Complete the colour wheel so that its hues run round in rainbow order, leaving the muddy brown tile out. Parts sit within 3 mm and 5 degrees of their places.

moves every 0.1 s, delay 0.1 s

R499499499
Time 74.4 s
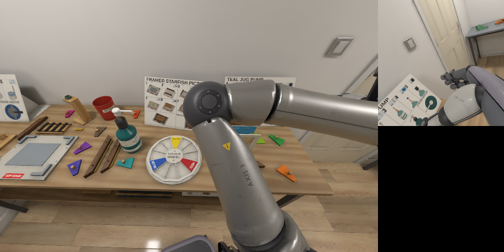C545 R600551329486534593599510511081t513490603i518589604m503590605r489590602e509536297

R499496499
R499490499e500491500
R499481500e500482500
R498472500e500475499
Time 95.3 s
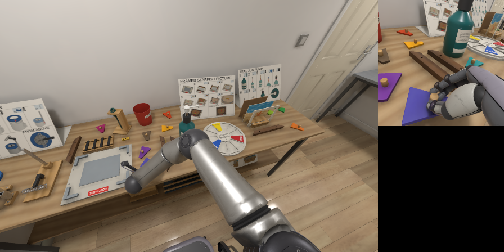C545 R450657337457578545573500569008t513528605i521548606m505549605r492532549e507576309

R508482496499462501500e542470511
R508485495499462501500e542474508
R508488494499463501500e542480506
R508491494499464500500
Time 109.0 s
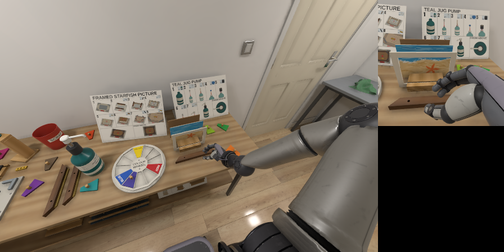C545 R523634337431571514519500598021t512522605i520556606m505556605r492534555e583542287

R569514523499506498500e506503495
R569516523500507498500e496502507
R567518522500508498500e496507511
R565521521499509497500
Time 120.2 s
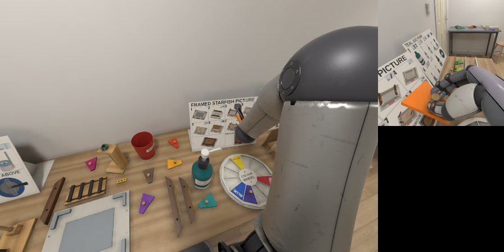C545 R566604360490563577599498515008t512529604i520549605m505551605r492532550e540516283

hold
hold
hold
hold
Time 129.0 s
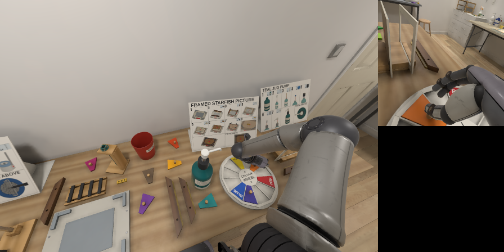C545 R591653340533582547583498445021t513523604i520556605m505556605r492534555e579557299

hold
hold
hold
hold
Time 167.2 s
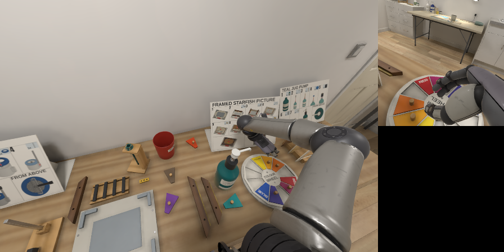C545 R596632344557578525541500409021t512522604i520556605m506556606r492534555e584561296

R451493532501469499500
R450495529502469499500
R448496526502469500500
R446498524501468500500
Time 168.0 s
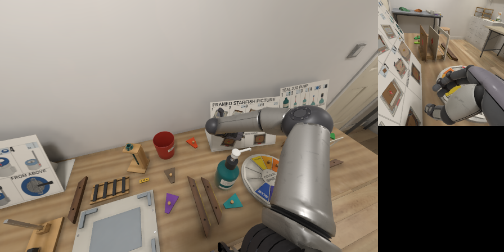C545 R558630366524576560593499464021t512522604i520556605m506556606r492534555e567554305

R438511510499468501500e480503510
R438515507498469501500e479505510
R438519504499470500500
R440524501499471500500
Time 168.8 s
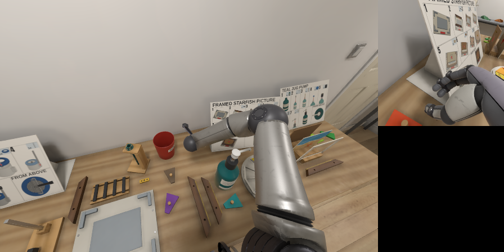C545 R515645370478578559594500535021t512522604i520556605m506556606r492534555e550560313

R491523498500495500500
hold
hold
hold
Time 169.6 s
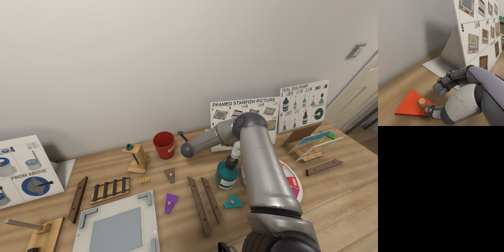C545 R508656374472578557590500544025t512521604i520558605m506558605r492534555e544568315

R498518517
R499518509
R499517503
R499514500
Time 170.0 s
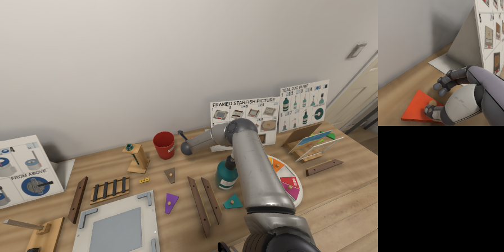C545 R508663380472578557590500544026t512520604i520559605m506558605r492534555e540574316

R499512499
R499509499
R499506499
hold
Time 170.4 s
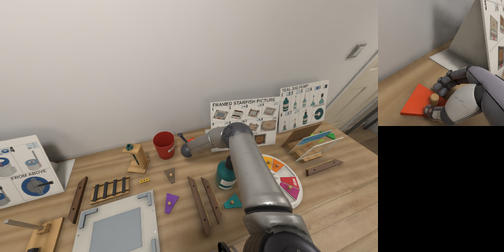C545 R508668380472578557590500544026t512520604i520559605m506558605r492534555e538578316

R500500499
hold
hold
Rt500505500i500496500m500496500
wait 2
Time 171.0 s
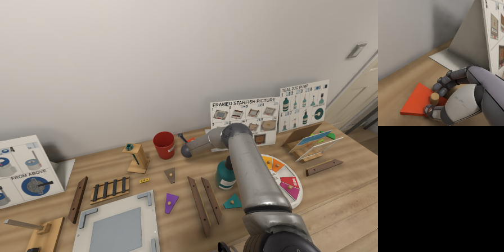C545 R508668380472578557590500544022t512522604i520557605m506557605r492534555e538579316

Rt500504500i500496500m499496500
Ri500496500m500496500
Rt500503500i500496500m500496500
Rt500504500i500496500m500496500
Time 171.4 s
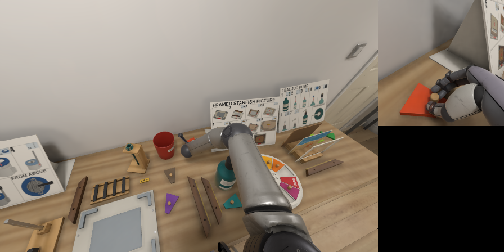C545 R508668380472578557590500544013t512527604i520553605m505552605r492534555e538579316

Ri500496500m500496500
Rt500499500i499496500m500501500
Rt500502500i499500500m500499500
Rt501507498i499499499m499498499r500500499
Rt501510497i499498499m499496499r500500497
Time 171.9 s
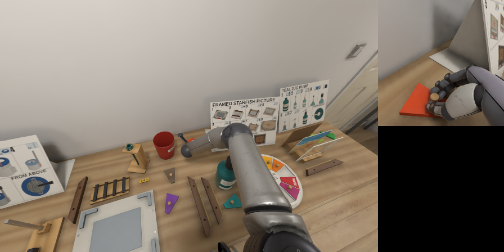C545 R508668380472578557590500544011t512527605i520549606m506551605r492534555e538579316

hold
Ri500496499
Rr500500498
Rt500507498m500496498r500500498
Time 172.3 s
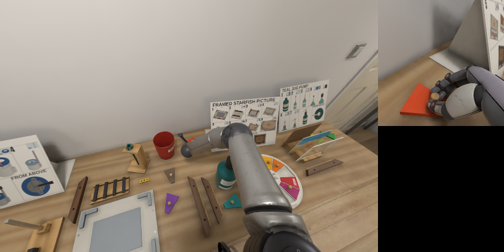C545 R508668380472578557590500544008t513529604i520550605m505550605r492534553e538579316

Rr500500498
hold
Ri499497499m500498499r500498499
hold
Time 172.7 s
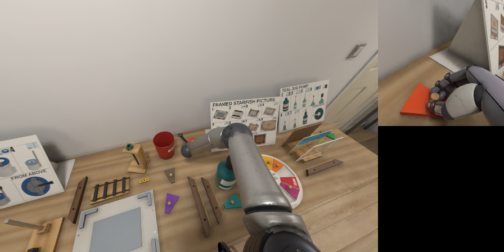C545 R508668380472578557590500544008t512529604i520549605m505550605r492534551e538579316

R500499500
Rr500499499
hold
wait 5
R499491499
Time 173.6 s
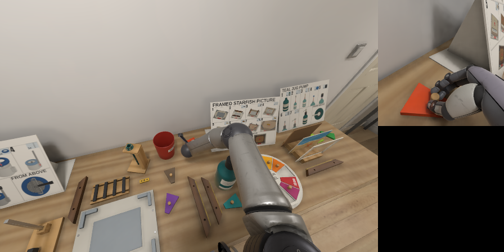C545 R508668380472578557590500544008t512529604i520549605m505550605r492531549e538579316

R499481498500501500500
R497468496501504500500
R495457494502507501500
R493445491502512501500
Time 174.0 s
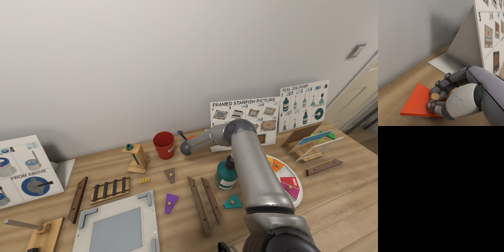C545 R508661380474577558591500541008t512529604i520550605m505551605r492531549e539575316

R494436489503517501500
R497432486504521501500e503466495
R501432485507524501500
R508436485509528501500
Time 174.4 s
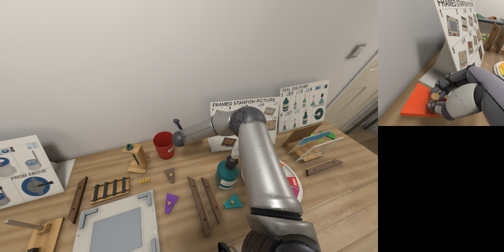C545 R507639376485574565598501522008t512529604i520550605m505551605r492531549e540563315

R514442486510530500500
R522450486509533499500
R529458486508534499500
R537468485506535499500e498486495
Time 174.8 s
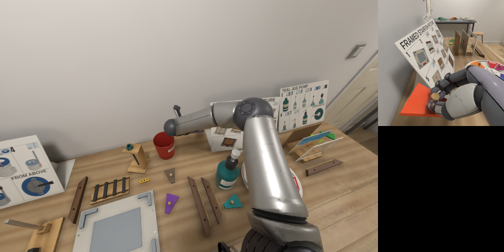C545 R514619372511566574599501485008t512529604i520550605m505551605r492531549e540554313

R544477485504535499500e497482493
R551486485502534499500e496480492
R556493486500533500500e501484493
R561501485499532501500e513493496
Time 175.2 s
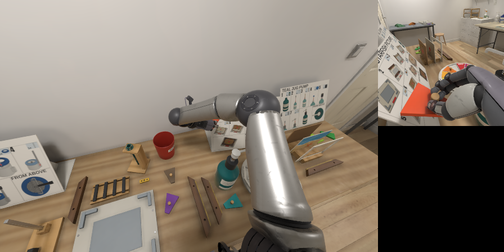C545 R531611366541563566584501446008t512529604i520550605m505551605r492531549e540548310

R564506484498529502500
R566512483497526503500
R567516482496523504500
R566519482496521505500
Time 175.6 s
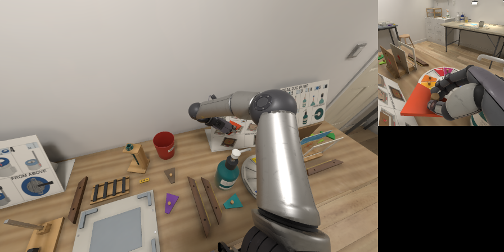C545 R554614361559566546561502421008t512529604i520550605m505551605r492531549e547547309

R565521481497518505500
R563523480497515505500
R562524479497513506500
R562526478498511506500
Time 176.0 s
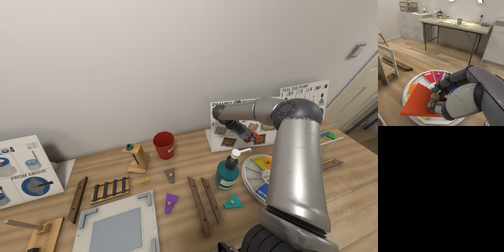C545 R578623354563572530542501409008t512529604i520550605m505551605r492531549e562551307

R562528476498510506500
R562530474498509505500
R560533472498508505500
R556536471499507502500
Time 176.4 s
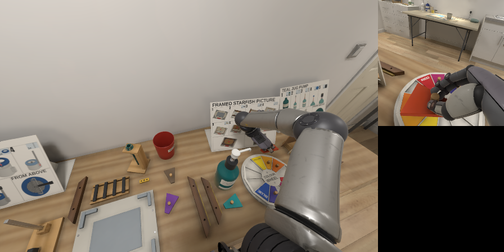C545 R600633345560577520530501405008t512529604i520550605m505551605r492531549e575557302

R550538471501507499500
R537535475501507496500
R523529481501507496500
R510517489501505497500
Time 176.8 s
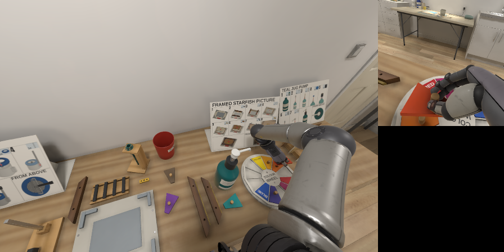C545 R617647336562577515522501402008t512529604i520550605m505551605r492531549e582564298

R503507495
hold
hold
hold
hold
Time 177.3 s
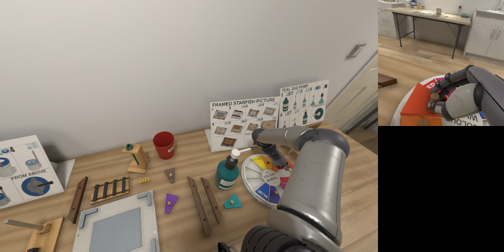C545 R619650334564575513519501402008t512529604i520550605m505551605r492531549e582567298

hold
R498499500
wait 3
R507503496500501499500
R515507493500502498500
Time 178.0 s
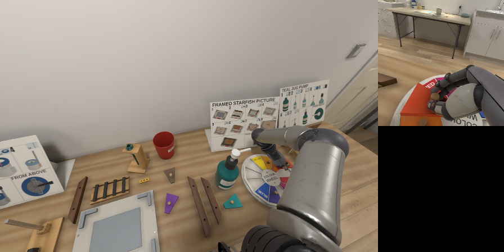C545 R618650334564575513519501402008t512529604i520550605m505551605r492531549e582567299

R519512492500503498500
R518515493500503498500
R513517494
R508516496500502499500
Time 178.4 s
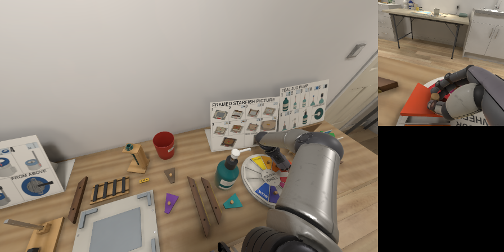C545 R625655332567574511515501401008t512529604i520550605m505551605r492531549e582571299

R504515497
R502513498
R500511499
R499509499
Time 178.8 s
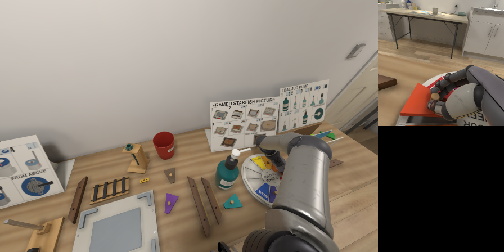C545 R627660331567574510514501401008t512529604i520550605m505551605r492531549e581576300

R497506499
R496504498
R495502498
R495501498
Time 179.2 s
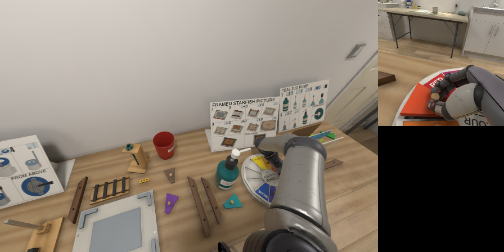C545 R626663331567574510514501401008t512529604i520550605m505551605r492531549e580578301

R495500498500500501500
R496500499499500503500
R499501499498500505500
R501502500498500506500
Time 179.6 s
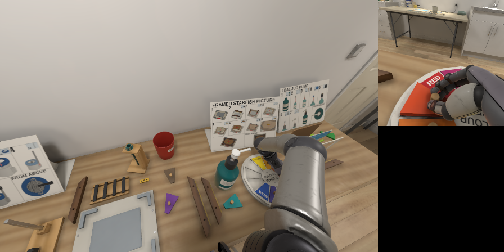C545 R625664330565575510514500401008t512529604i520550605m505551605r492531549e580578301

R502502500498500507500
R502502500498500506500
R501501500499500504500
hold
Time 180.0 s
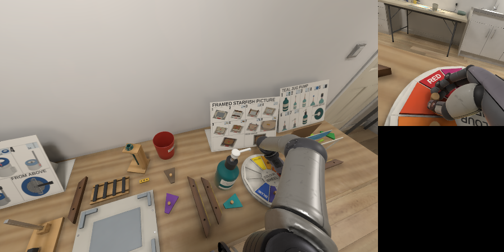C545 R625665331559580507514499401008t512529604i520550605m505551605r492531549e580579301

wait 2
Rt500503499i500498499m500499499
Rt499500500i500499500m500499500
Rt500498500i500502500m500502500
Rt500497500i500503500m500503500
Rt500496500i500504500m500504500
Rt500496500i500504500m500504500
